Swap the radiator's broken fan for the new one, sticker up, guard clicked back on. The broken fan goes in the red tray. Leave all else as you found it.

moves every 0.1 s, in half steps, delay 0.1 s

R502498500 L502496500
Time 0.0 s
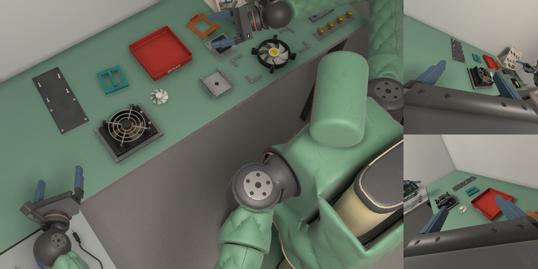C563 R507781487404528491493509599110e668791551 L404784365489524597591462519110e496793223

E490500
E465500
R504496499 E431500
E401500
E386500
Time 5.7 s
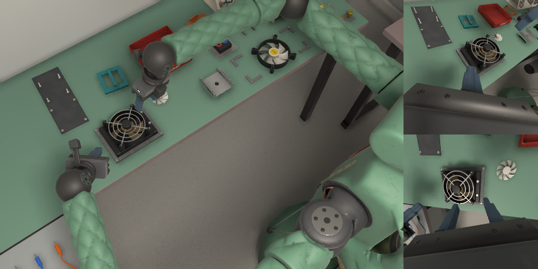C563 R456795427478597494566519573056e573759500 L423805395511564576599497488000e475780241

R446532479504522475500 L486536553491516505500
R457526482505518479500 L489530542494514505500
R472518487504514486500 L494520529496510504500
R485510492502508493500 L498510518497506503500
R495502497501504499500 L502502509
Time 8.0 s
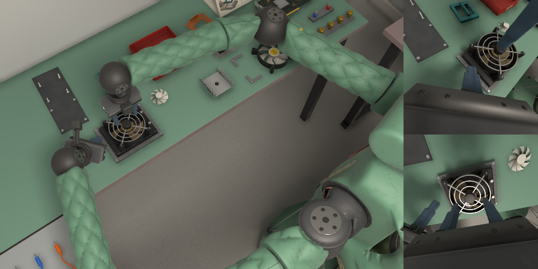C563 R441806421500600500582500558050e555761478 L420817409519571568596500473000e464784257

R501536499e488524487 L520532514
R503532497 L519522512
R504524499 L516512512
R506516500 L516510512
L516512512
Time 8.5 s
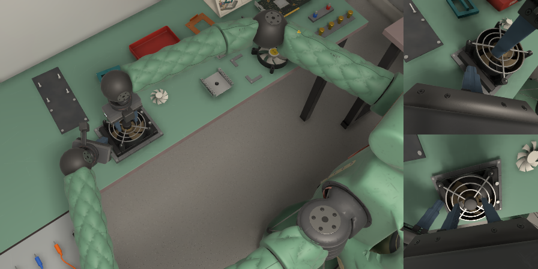C563 R441815421500600500581500559050e555766478 L423823411518570569597500475000e464785257

hold
R501496501
R501496501500500500460
R503496500500500500460
R503496500501500501460
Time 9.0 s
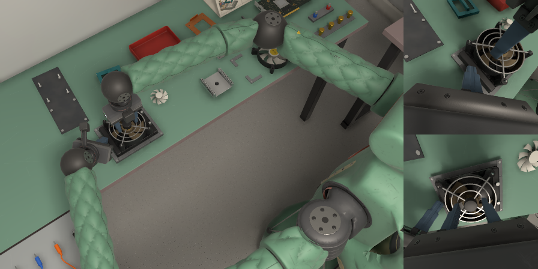C563 R441816421500600500581500559041e555766478 L423823411517570569597501475000e464785257

R503496500501500501469
hold
hold
R503496500500500500500
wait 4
R505492503 L517516517
R508488503 L520518520
R508480503 L521520521
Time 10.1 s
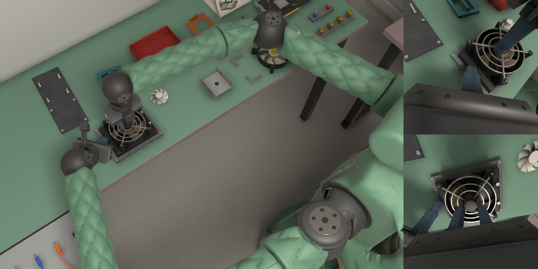C563 R441816421500600500581500559028e555766479 L423823411517570569597501475000e463785257

R508472503 L520520520
R507464502
R506460500
R503482500
hold
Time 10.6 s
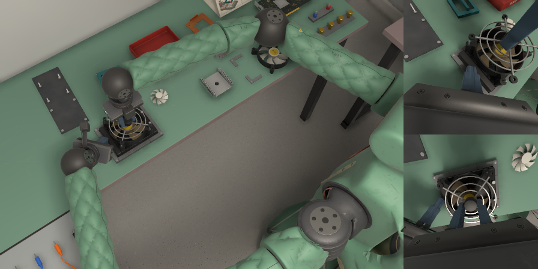C563 R442810421500600500581500559028e555764479 L423823411517571569597501475000e463785257

hold
hold
hold
hold
R514492506 L517516517
R529488512 L515512514
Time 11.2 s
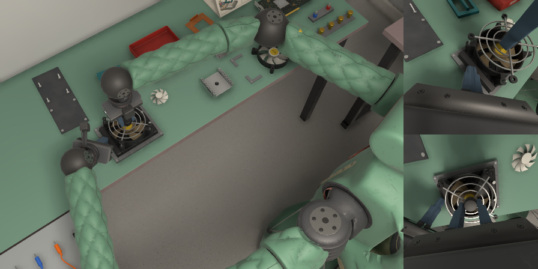C563 R442811421500600500581500559028e555764478 L423823411517571569597501475000e463785258

R553482523e528492537 L511506509
R575482530501500501500 L505500503
R593484538 L501494499
R603492540 L497488494
R605496542501500499500e565502573 L501488489
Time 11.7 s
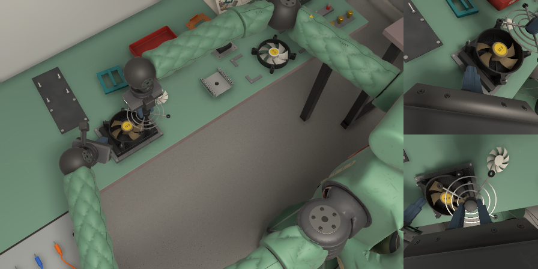C563 R459808429499600501581500558028e566761493 L423823411519571568596500474000e463785258

R604500541503500500500e566498567 L507490481
R600506539e565508563 L513494478
R591522536e558522556 L515496481
R565548528e542532541 L514498485
R539568516500500500500e516544521 L509496486
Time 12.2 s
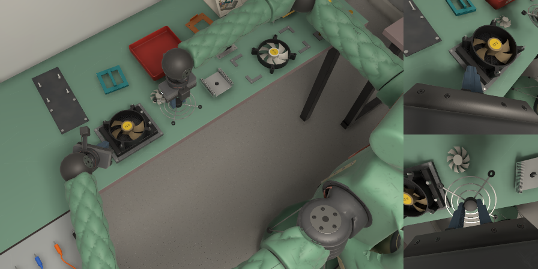C563 R483811439498600503581500559028e585762512 L425821406518571568597500474000e466784253

R519574507e502546509 L506498492
R507564502e496540501
R503546500e493534498
R503528500500500500516
hold
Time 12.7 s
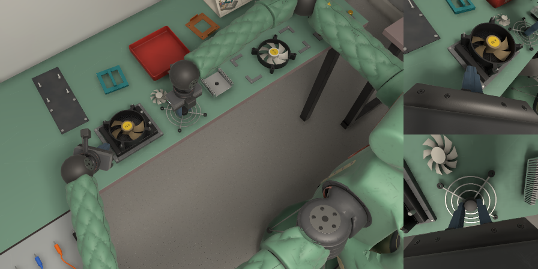C563 R486827440498600502581500559028e588770516 L426822405519571568597500474000e467784252

R503502500
hold
hold
hold
R503484500
R501468499501498501540
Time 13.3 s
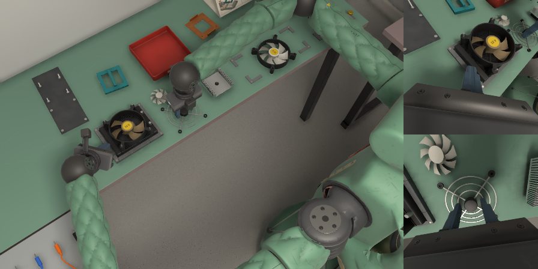C563 R486828441498600503581500559044e588771516 L426822405519571568597500474000e467784252

R497452497504494504540
R491446492507490510540
R482440489509482516540
R474440486513476521528
R461450481514474522500e483466481
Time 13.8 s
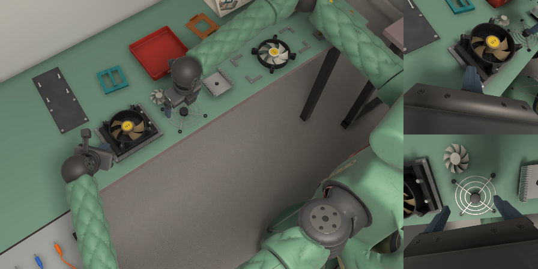C563 R482814439487599509573504568110e587763514 L426822405519571568597500474000e467784252

R453464475514474525500
R445478469514474525500
R440490463514472525500
R436496458514472525500
R437496460514474525500
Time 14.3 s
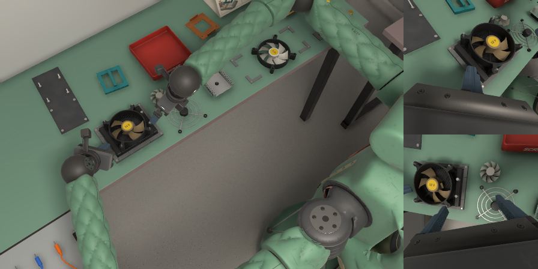C563 R469810431466593515555507583110e582759509 L426822405519571568597500474000e467784252

R437494460514472525500
R437492460514472525500
R437494460516472526500e462506464
R439494458514474525500e466502466
R441492461513476523500e469508469
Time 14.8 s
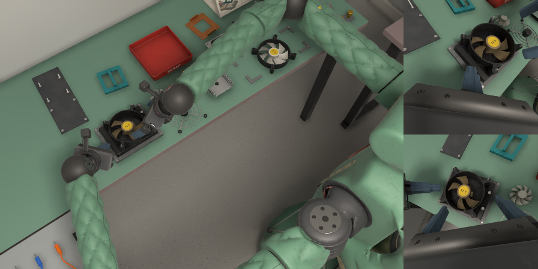C563 R452809420443581515531504595110e574759501 L426822405519571568597500474000e467783252

R447492464512478522500
R463494474509484516500
R478494485507488510500
R492496491503494506500
hold
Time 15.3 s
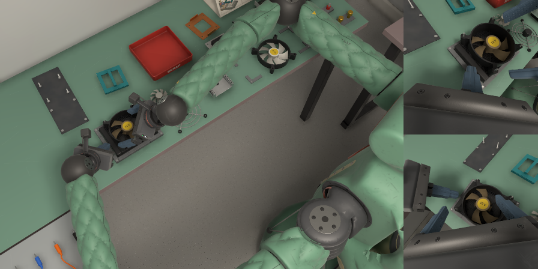C563 R441808414431571512516499599110e569759496 L426822405519571568597500474000e467784252

hold
hold
R503496500
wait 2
R499504501 L505500503
R494516503 L508504506
R491528502 L512508511
R490534504 L515510511
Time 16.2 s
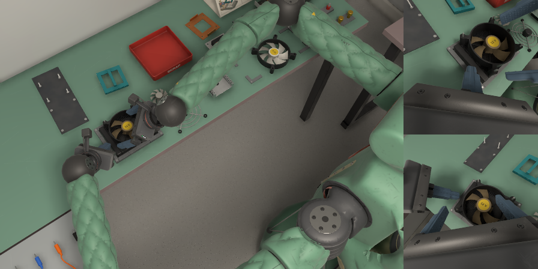C563 R440810413430571511516500599110e569760496 L426822406519571568597500474000e467784252

R494530503 L514508509
R499522501 L515512511
R503508500 L515512511
hold
hold
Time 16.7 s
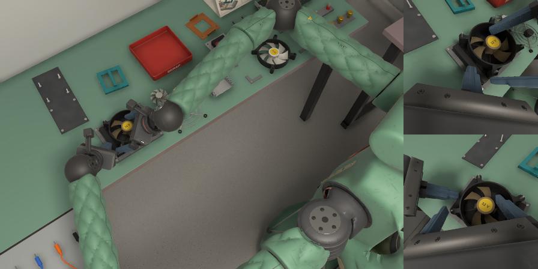C563 R438817414430571511516500599110e567765495 L427823406517570569597501475000e467784252

R503498500500500500460
R503498500500500500460
R503496500499500501460
R503496500499500501460 L516512512499502499500
R503496500500500500490 L516512512
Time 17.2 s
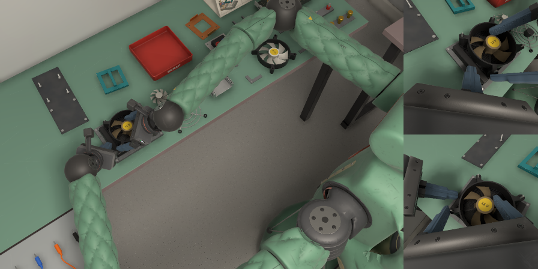C563 R438817414430571511516500599100e567765495 L427823406517571569597501475000e467784252

R503496500500500500490
R503496500500500500490
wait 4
R503490500501500501500 L517516517
R504484499504500502500 L520518520
R504474499504500502500 L521520521
R504462499501500501500
R504450499
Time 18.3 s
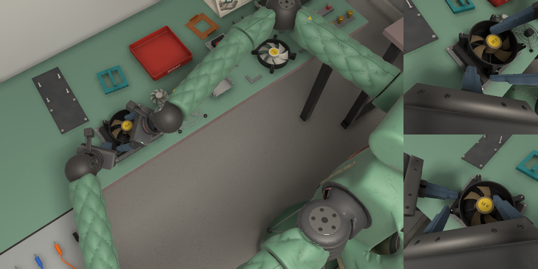C563 R438816414431571514516495599100e567763494 L427823406517571569597501475000e467784252

R506444500496500504500
R506442500
R507434499
R508450500
hold
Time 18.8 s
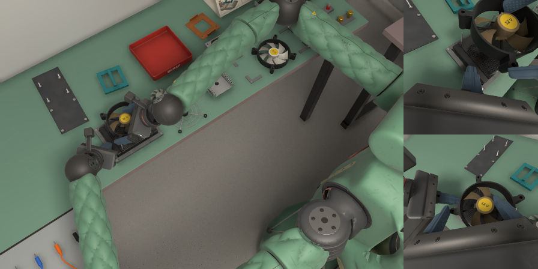C563 R439802413430570513516497599100e569756495 L427823406517571568597501475000e466784253

R499514501
hold
hold
R508494515 L517514517
R512494532 L513508512
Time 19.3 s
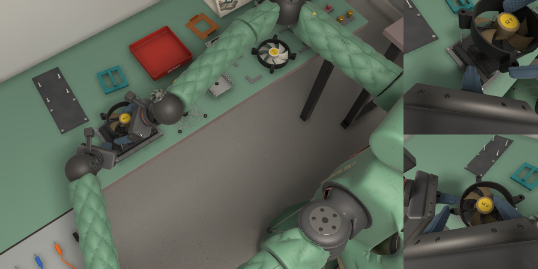C563 R438804414430570513516497599100e568757494 L427823406517571568597501475000e466784253

R519492561 L505500506
R527492581 L499490499500502497540
R533492600499500501500 L492478491501500499540
R534494604 L487470482500500500540
R533496605 L480462472500500500540
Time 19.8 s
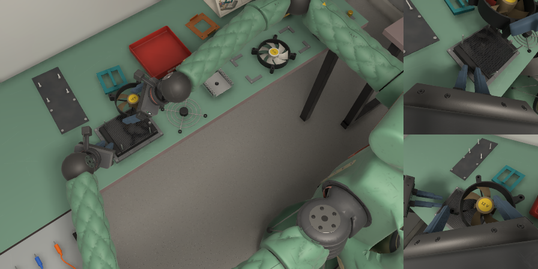C563 R444804434430570513516498599100e579758506 L426821406519571568596500474028e466784253

R533500605499500501500e560514551 L473458467500500500540
R534506607e560516549 L467452463500498500540
R535510608 L464444463500500500532
R535514608 L463440461
R532516605499500501500 L464442460
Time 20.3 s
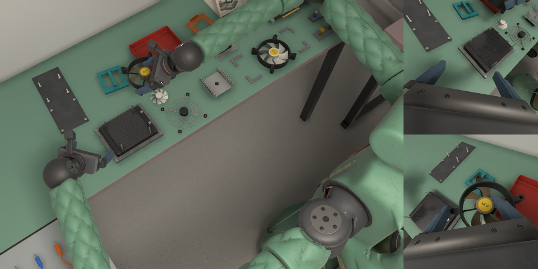C563 R452806461429570512516499599100e597760520 L417809396519571568596500474110e469782249

R532516608 L461440457
R534516607 L464442460
R533514600 L471450467
R530514591500500503500 L475460472
R522508566e529516514 L484472479
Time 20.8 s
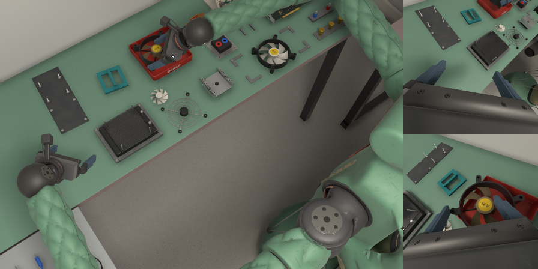C563 R460810489429569511516500599100e615766531 L408796386519571568596500474110e470781248

R513504542e514508506 L491480487
R508496517 L497488494
R504496504
hold
hold
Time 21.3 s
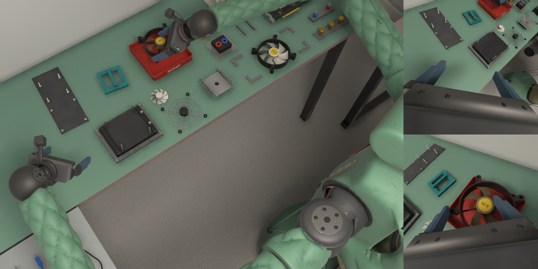C563 R462812496428569511516500599100e621767534 L405793384519571568596500474110e470780248

hold
R504508499
R503522497
R500538497
R500544497
R503540497
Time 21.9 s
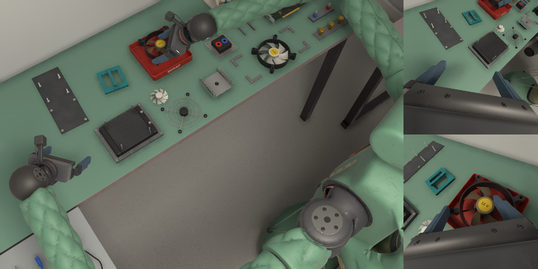C563 R462818496428569511516500599100e620772534 L405793384519571568596500474110e470780248

R503526497500500500510
R503510500
R503502500
hold
hold
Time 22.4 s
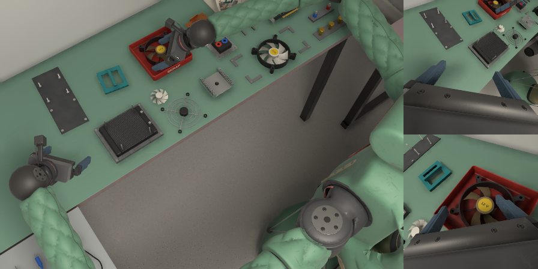C563 R462823496428569511516500599110e620774534 L405793384519571568596500474110e470780248

hold
R503484500
R504466499500500500460
R517444501500500500460
R535434501499500499460
R562446503499500499460
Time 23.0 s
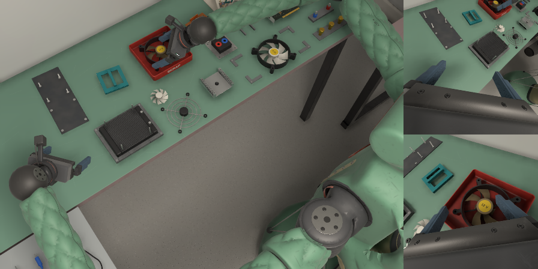C563 R463818496428569511516500599101e621771534 L405793384519571568596500474110e470780248

R588470505500500497480e563482519
R604488506500500497500e579490523
R612494505e582494520
R612500505499498496500e587500519
R614498505
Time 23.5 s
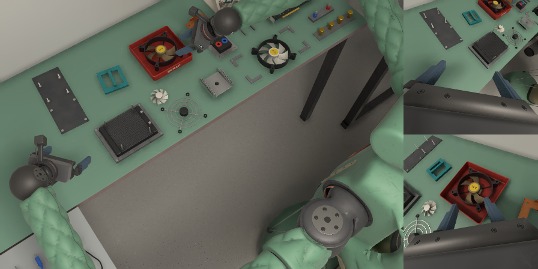C563 R484810497430570511516500599060e640765539 L406793384519571568596500474110e470780248

R613498506499500496500
R614500505499500496500
R614500505499500496500
R613500506499500496500
R613500506499500496500
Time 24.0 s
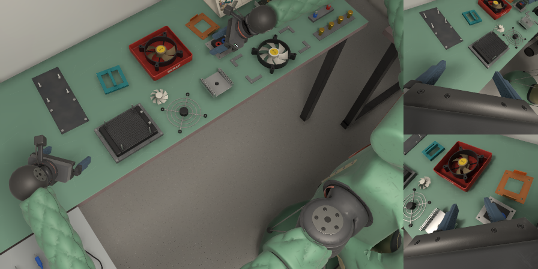C563 R514810498432572510515500599060e668766543 L405793384519571568596500474110e470780248

R612500505499500496500e601500493
R612498505499500496500
R613498506
R612500505499500496500
R610500506499500496500
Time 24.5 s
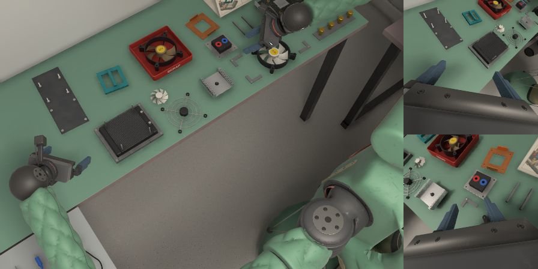C563 R543811500434574510515500599060e697767540 L405793384519571568596500474110e470781248

R607500506
R596500505500498497500
R571506504
R542512502500500497500
R518510500
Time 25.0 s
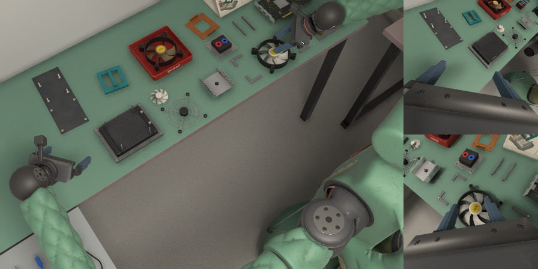C563 R569812501436576510515500599060e726772531 L406793384519571568596500474110e469781248

R506502500
hold
R503498500
hold
hold
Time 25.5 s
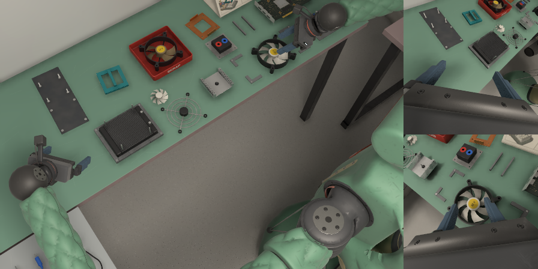C563 R570813501436577510515500599060e726772531 L405793384519571568596500474110e469781248

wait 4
R501500501
hold
hold
hold
R497508500500500500494e490496507
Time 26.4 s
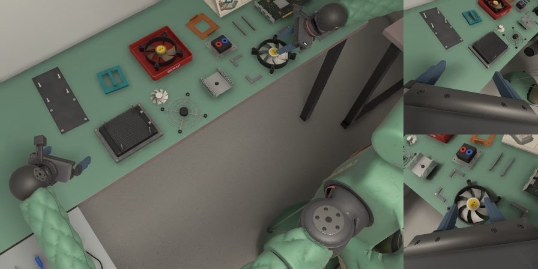C563 R570813501436577510515500599060e726772531 L405793384519571568596500474110e469781248

R491520502
R484534506
R481544506
R488540505
R497528503
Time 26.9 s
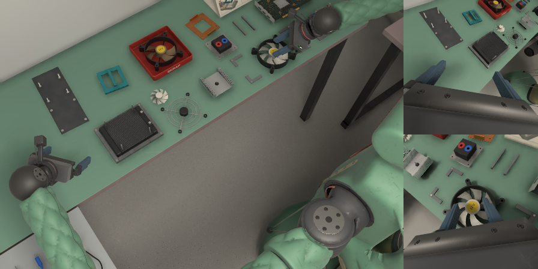C563 R566821502437577510515500599054e722774533 L405793384519571568596500474110e469780248

R503512500
R503502500
hold
R500498500500500500460
R501498499500500500460
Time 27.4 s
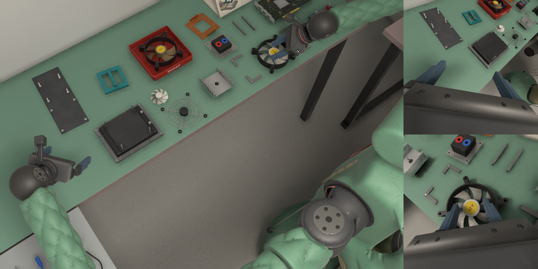C563 R566824503437577510515500599054e722775533 L405793384519571568596500474110e469780248

R503498500500500500460
R503498500500500500461
hold
hold
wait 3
R503484500
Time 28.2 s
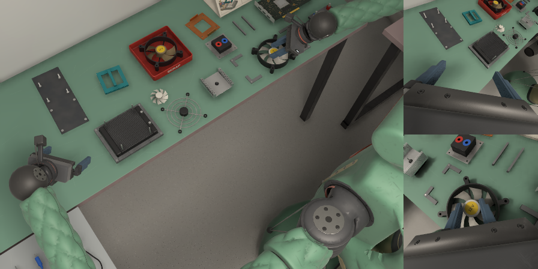C563 R566824503437577510515500599038e721775533 L405793384519571568596500474110e469780248

R503468500
R501440499
R499420496e491470502
R485416486e470460508
R468426473e445458517
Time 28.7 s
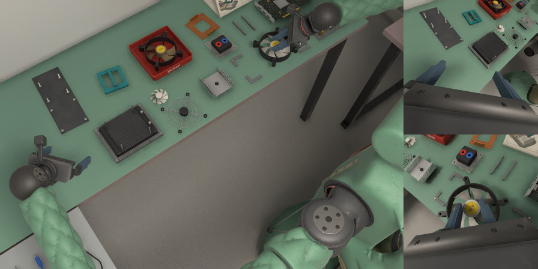C563 R565812502437577510515500599038e721771533 L405793384519571568596500474110e470780248

R443456454
R425478441
R416494436
R414496434e364478525
R419498433e367476517
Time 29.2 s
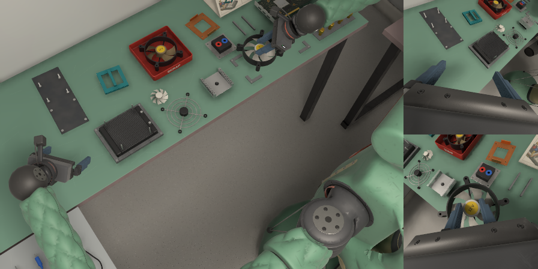C563 R547804489437577510515500599038e698763539 L405793384519571568596500474110e469780248

R416496430e362478511 L504494499
R417496432e364484504
R415496432e360486497
R417498435e369490491
R416498433e368492484
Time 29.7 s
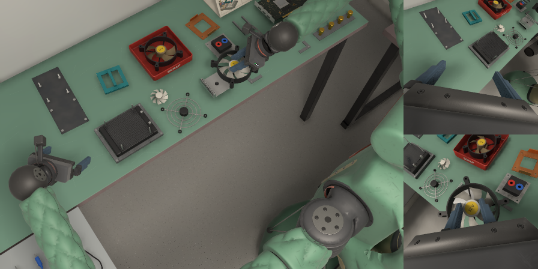C563 R524804471437577510515500599038e664756541 L405793384519571568596500474110e470780248

R416496433e370492477
R419494433e376490472
R419496433
R415496432
R417496434
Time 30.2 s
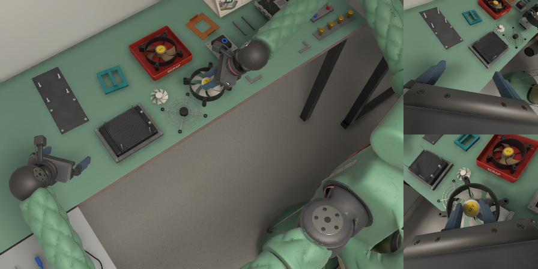C563 R501804453437577510515500599038e631753535 L405793384519571568596500474110e470780248

R417496434500502503500
R416496433
R417496434
R416494433
R416496433500500500500e400498434
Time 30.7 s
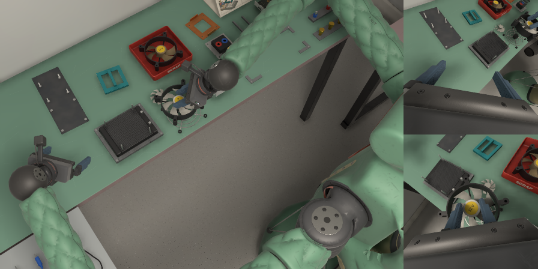C563 R478804436437577510516500599038e604752523 L405793384519571568596500474110e470780248

R414498434e403502431
R415500441
R423502453
R438504467
R459502481
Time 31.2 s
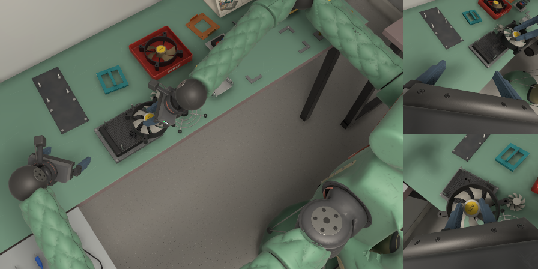C563 R456805421437577510516500599038e581752506 L405793384519571568596500474110e470780248

R478500490
R492496497
R499496499
R501496499
hold
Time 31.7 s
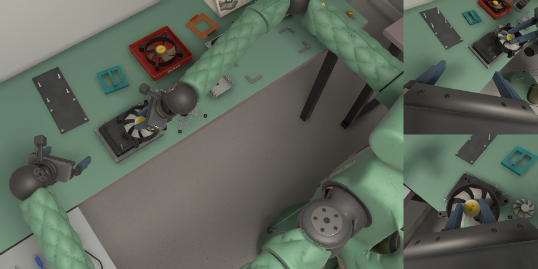C563 R451806419437577510516500599038e576754502 L405793384519571568596500474110e470780248

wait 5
R504494499
hold
hold
hold
R491498502
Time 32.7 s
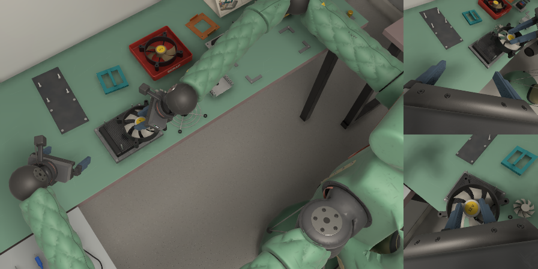C563 R451806419437577510516500599038e576754502 L405793384519571568596500474110e470780248

R478498506
R460502509
R450502513
R456502510501500501500
R470500505
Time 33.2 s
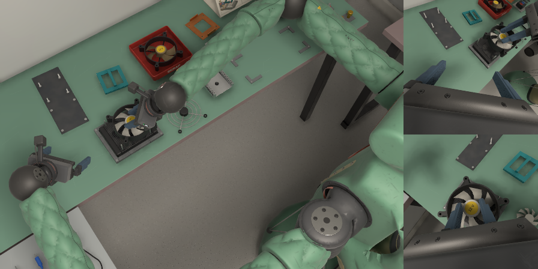C563 R442807421437577510516500599038e573756499 L405793384519571568596500474110e470780248

R487500504
R498502504
R503508500
R504514499
hold
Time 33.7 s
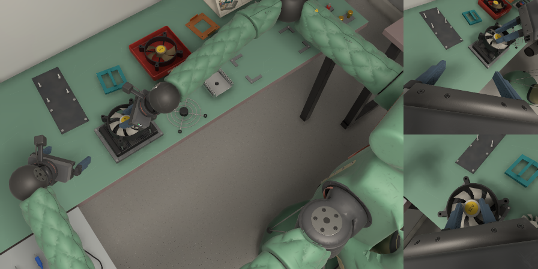C563 R439809421436577510516500599038e571757498 L405793384519571568596500474110e470780248

R503502500
hold
hold
R503510500
R503520500
R503530500501502501500
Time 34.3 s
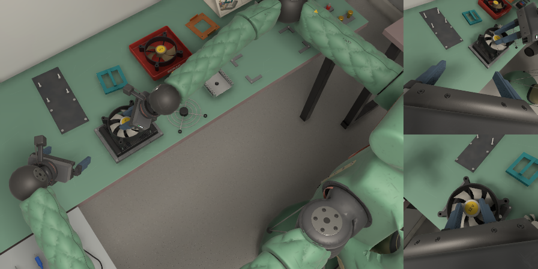C563 R439812421436576510516500599038e571759498 L405793384519571568596500474110e470780248

R503532500500500503500
R500528500500500503500e488524492
R500522500500500503500e492516494
R499522501500500503500e491518492
R499526501e486528491 Le497500508
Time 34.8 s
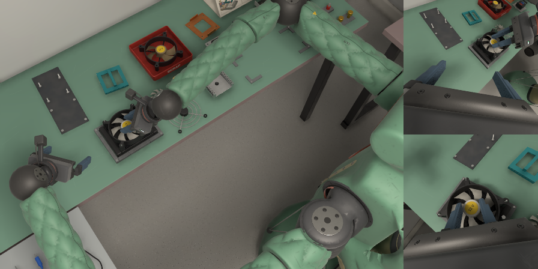C563 R439817421434574511516500599038e570761498 L406792384519571568596500474110e470780248

R496526501500500497500e485526489
Re488516489
R496524501
hold
hold
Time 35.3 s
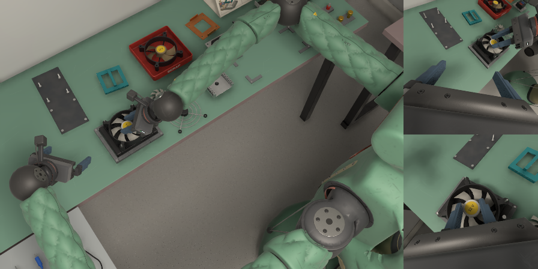C563 R439818421433573511516500599038e570762498 L406793384519571568596500474110e469780248

R497518503
R499510501500500500500
R501502501
R503498500500500500516
R503496500
hold
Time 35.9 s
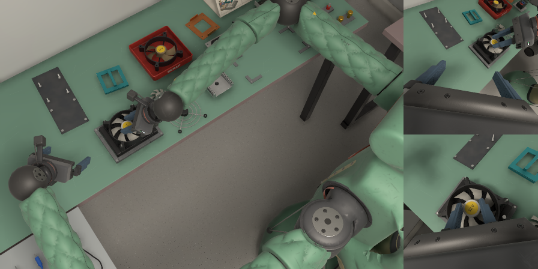C563 R439818421433573511516500599039e571762498 L405793384519571568596500474110e469780248

hold
hold
hold
hold
hold
R503484500
